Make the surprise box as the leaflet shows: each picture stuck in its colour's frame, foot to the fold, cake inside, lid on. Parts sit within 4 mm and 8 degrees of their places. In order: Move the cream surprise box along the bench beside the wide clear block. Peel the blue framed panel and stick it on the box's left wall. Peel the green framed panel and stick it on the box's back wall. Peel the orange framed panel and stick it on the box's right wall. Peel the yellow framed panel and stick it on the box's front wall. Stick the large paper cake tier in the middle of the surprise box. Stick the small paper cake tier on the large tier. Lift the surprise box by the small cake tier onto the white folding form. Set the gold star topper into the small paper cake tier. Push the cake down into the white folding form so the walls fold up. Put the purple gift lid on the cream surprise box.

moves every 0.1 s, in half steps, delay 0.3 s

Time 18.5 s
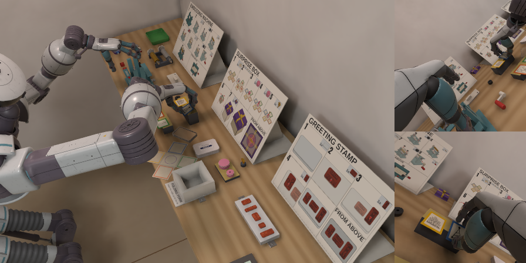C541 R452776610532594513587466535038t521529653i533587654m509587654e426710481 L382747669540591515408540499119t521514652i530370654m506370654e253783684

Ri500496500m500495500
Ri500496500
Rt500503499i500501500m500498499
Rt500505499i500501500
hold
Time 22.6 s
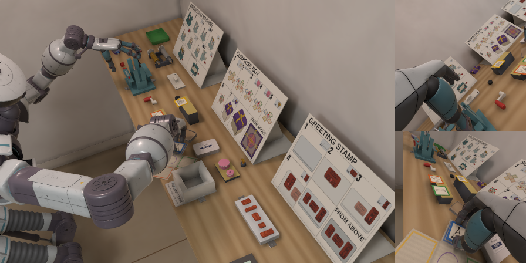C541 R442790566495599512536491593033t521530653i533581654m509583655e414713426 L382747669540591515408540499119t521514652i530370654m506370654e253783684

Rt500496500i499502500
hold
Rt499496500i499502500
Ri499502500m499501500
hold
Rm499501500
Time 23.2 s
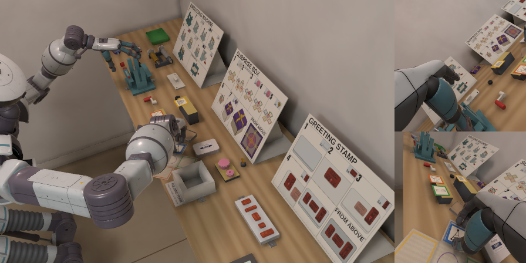C541 R442790566495599512536491593039t521525653i532584654m509584655e414713426 L382747669540591515408540499119t521514652i530370654m506370654e253783684

Ri499501500
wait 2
Rt501505500i503498500m501495499
R500500498t501509500i504494500m501494499
R498500496t501512500i503491500m501494499
R497500494t500512500i501490500m500495500
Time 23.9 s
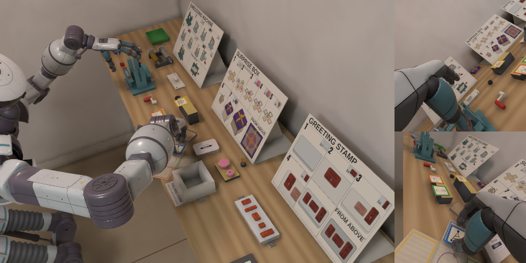C541 R442790566495599512536491593043t520523653i530587654m508585655e414713426 L382747669540591515408540499119t521514652i530370654m506370654e253783684

R497500494t500511500i500495500m500496500
R499500494t500503500i500496500m500496500
R499500496t500504500m500498500
R499500496t500501500
R499500496t500503500i500498500m500499500
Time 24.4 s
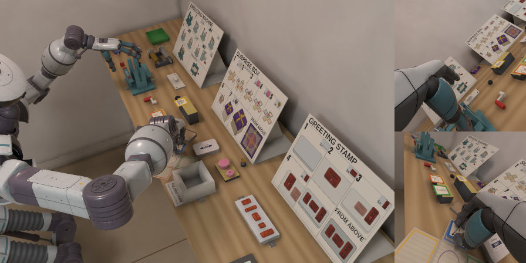C541 R441790565495599512536491593017t521539653i534576655m509576654e414713425 L382747669540591515408540499119t521514652i530370654m506370654e253783684

R499502494t500500499i499500500m499500500
R497502494t500501500i500501500m499500500e498496498
R497500494i500501500m500501500e498494500
Rm501500500
hold
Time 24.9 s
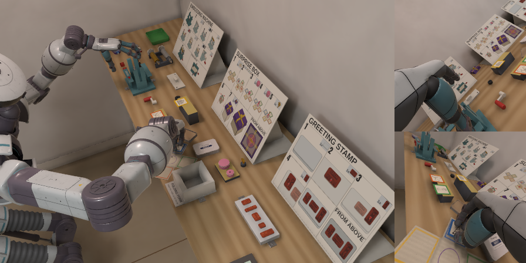C541 R441790564495599512536491593013t522541653i533574655m509575654e413713424 L382747669540591515408540499119t521514652i530370654m506370654e253783684

hold
hold
hold
hold
R503500506481500507500
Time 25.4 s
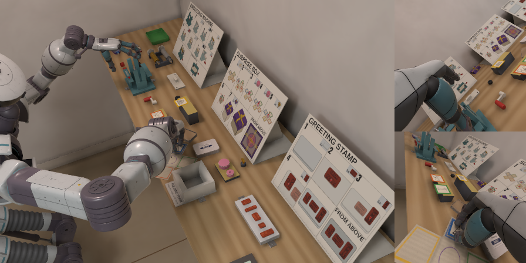C541 R441790563495599512536491593013t522541653i534575655m509575654e413712424 L382747669540591515408540499119t521514652i530370654m506370654e253783684

R505498509464500515500
R504498512469500512500
R501502508
R500508498496500501500
R499512496
R500518498m499501501
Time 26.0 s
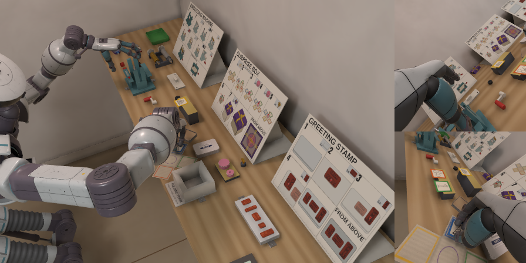C541 R441790564488599496536508593014t522541653i534575655m509574654e416708433 L382747669540591515408540499119t521514652i530370654m506370654e253783684

R500518502
R500518500m500502502
Rm500504503
Ri501503501
Ri501504501m500506503
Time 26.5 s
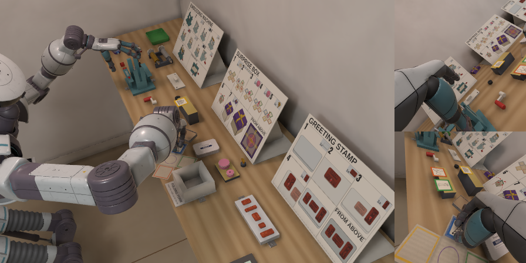C541 R441791564489599495536509593011t522541653i533573654m509572653e417708434 L382747669540591515408540499119t521514652i530370654m506370654e253783684

hold
Rt498488500
hold
Rt498489500
hold
hold
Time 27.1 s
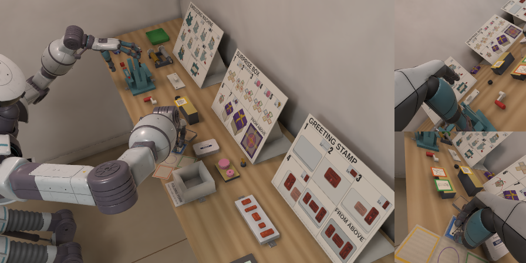C541 R441791564489599495536509593016t521536654i533573654m508572653e417708434 L382747669540591515409540499119t521514652i530370654m506370654e253783684

hold
Rt500499500
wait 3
R501502496i500502501m500503502e498492498
R501488496i500499500m500499500
R500476498i500500499m500500499
R498468502t501499500i500504500m500503499
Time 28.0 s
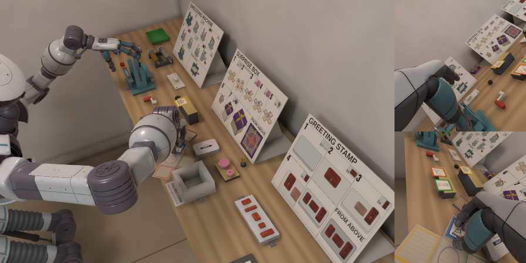C541 R441791564489599495536509593024t519528653i533573654m508572653e417708434 L382747669540591515409540499119t521514652i530370654m506370654e253783684

R497466504502504500500t501497500i500511501m500512501
R493466511504508498500i500512501m500513502
R483454524507520493500t501499500e492466501
R471440540513530488500t501502500
R461440553516540484500t501503500m501502500e500478516
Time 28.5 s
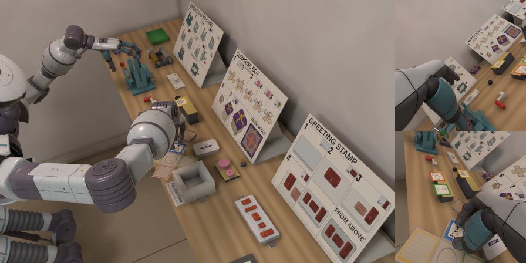C541 R441785564488599495537509592033t520526653i533580654m509580654e416706433 L382747669540591515408540499119t521514652i530370654m506370654e254783685

R453454558516544482500t501503500i500501500e515518524
R452468565518548480500e530548547
R447480575517554474500e544564591
R443490586516560470500e550556639
R442504584514558470500e542532668
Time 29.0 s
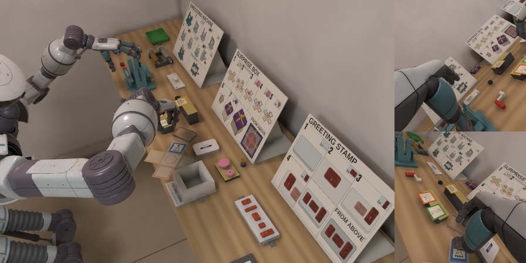C541 R433772576500600508563494577038t521528653i533586654m509587654e416701436 L382747669540591515408540499119t521514652i530370654m506370654e253783684

R449512575513550472500e526508670
R464522549507534479500
R481520525502520488500
R495510507
hold
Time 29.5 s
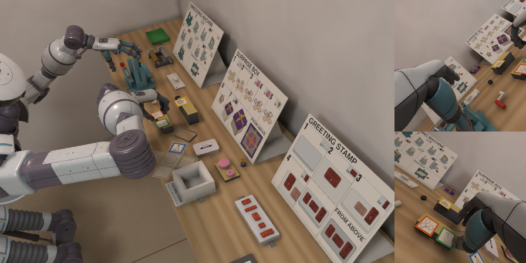C541 R421771596528595514586469539038t521529653i533587654m509587654e426710467 L382747670539591515408540499119t521514652i530370654m506370654e253782684

hold
hold
hold
R500502500
hold
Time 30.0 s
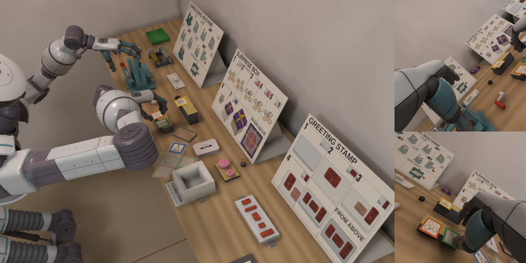C541 R420773597532594513587466534038t522529653i533587654m509587654e426712477 L382747669540591515408540499119t521514652i530370654m506370654e253783684

R500504500
hold
hold
hold
R502510500
R502522498500498500500
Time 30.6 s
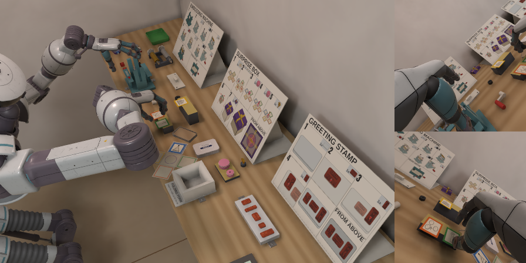C541 R420773597532594513587466535038t522529653i533587654m509587654e426712477 L382747669540591515408540499119t521514652i530370654m506370654e253783684

R504532499e502514500
R508532501
R511524505
R513516504
R511510505
R506506503
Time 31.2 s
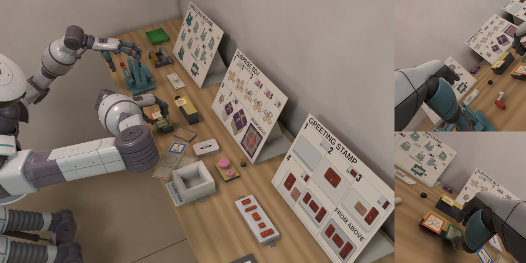C541 R421778597532594513587466535038t522529653i533587654m509587654e427715477 L382747669540591515408540499119t521514652i530370654m506370654e253783684

R502502502
hold
hold
hold
R504502501t500501500
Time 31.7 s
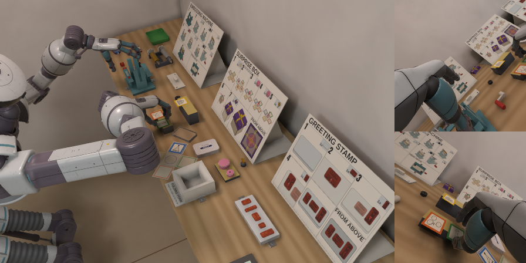C541 R423781598532594513587466535038t521529653i533587654m509587654e427717477 L382747669540591515408540499119t521514652i530370654m506370654e253783684

R506502503
R508500503
R506498501
R506496501
R504494501t500503499
R500498502
R498504500
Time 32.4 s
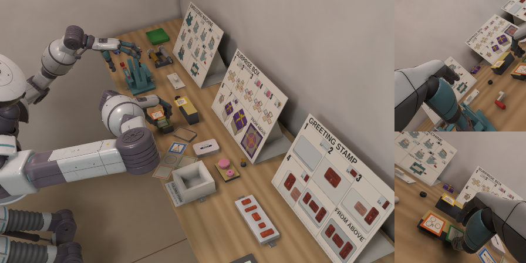C541 R424780599531594513587466535038t521528654i533587654m509587654e427717477 L382747669540591515408540499119t521514652i530370654m506370654e253783685

R498510500t500499500e500498502
R500512500
R500510500
hold
R500502500
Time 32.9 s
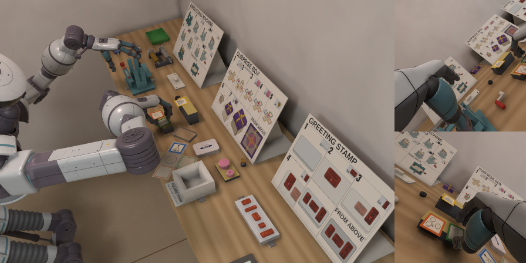C541 R424781599532594513587466535037t522530653i533587654m509587654e427717477 L382747669540591515408540499119t521514652i530370654m506370654e253783684

hold
hold
hold
Rt500500501
hold
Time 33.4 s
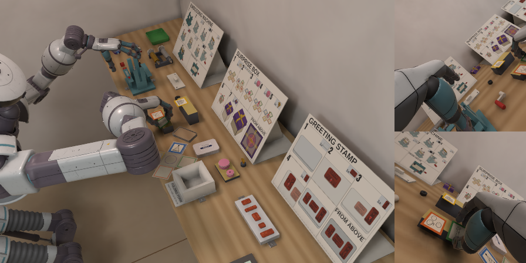C541 R424782599532594513587466535037t522529653i533587654m509587654e427717478 L382747669540591515408540499119t521514652i530370654m506370654e253783684

R500498500
hold
hold
hold
hold
Rt500505499i500497500m500497500
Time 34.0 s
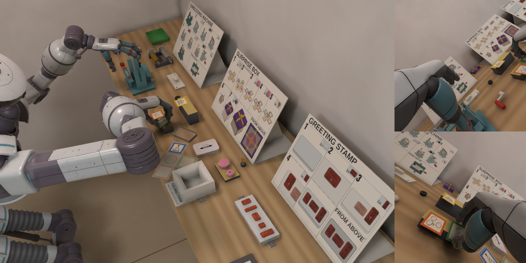C541 R424782599532594513587466535037t521529654i533587654m509587654e427717478 L382747669540591515408540499119t521514652i530370654m506370654e253783684

Rt500507499i500495500m500495500
hold
Rt500501500i500495500m499494500
Ri500496500m499493499
Rt500502500i501500500m500497499
Rt500505499i500501500m500498498
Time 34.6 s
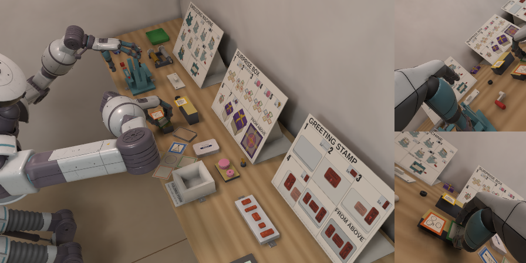C541 R424782599532594513587466535032t522532654i533583655m510586655e427717478 L382747669540591515408540499119t521514652i530370654m506370654e253783684

hold
Rt500505499
hold
hold
hold
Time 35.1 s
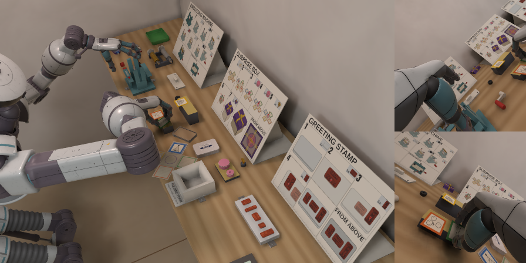C541 R424782599532594513587466535031t521531654i534581655m509585655e427717478 L382747669540591515408540499119t521514652i530370654m506370654e253783684

R500498500
R500492500
R501482496
R507474489500504502500
R518464467501512504500e498480468
R534454437501522510500e495472448
R549454409502532514500e490476423
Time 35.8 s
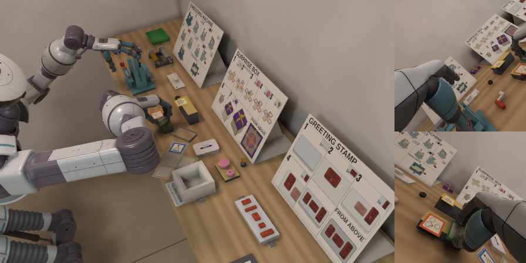C541 R424780598532594513587466535031t521532654i533581655m509585655e427716477 L382747669540591515408540499119t521514652i530370654m506370654e253783684

R559468392502538516500e489490413
R564490383502542516500e488506409
R565506381502544516500e486514407
R565520381504544518500e484518407
R564530383506542515500e480528408
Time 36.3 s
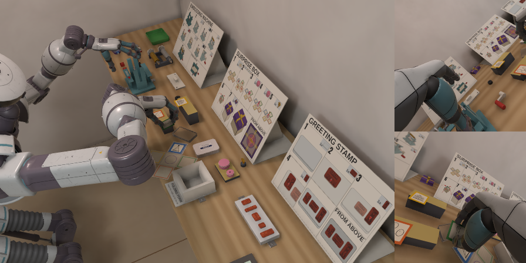C541 R434771579525597508596474513031t521532654i533581655m509585655e425712462 L382747669540591515409540499119t521514652i530370654m506370654e253783684

R559544392506538513500e480534420
R549558407506532511500e481538432
R536558433503524508500e486528457
R521546463501514504500
R508524487500506500500
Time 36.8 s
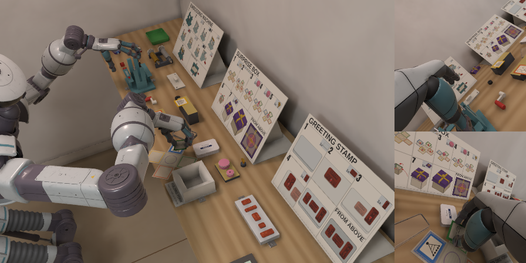C541 R449778550514599507597488478031t521532654i533581655m509585655e420718439 L382747669540591515409540499119t521514652i530370654m506370654e253783684

R502510498500502500500
hold
R500500500
hold
hold
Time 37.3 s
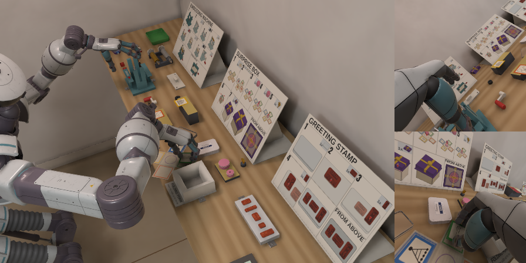C541 R453786543511599507595491469031t521532654i533581655m509585655e418723433 L382747669540591515408540499119t521514652i530370654m506370654e253783684

R500506498498504500500
R500510498498508500500
R499518496498512500500
R500520498498512502500
R500518498
R500508500
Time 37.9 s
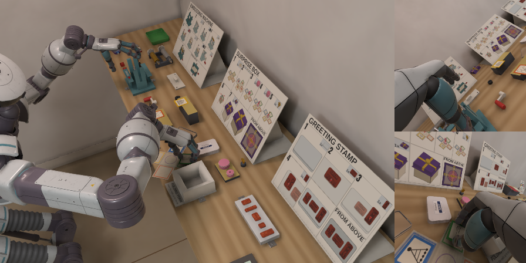C541 R453787542512599506593491466031t521532654i533581655m509585655e419723434 L382747669540591515408540499119t521514652i530370654m506370654e253783684

hold
hold
hold
hold
Rt500497500i499501500m500502500
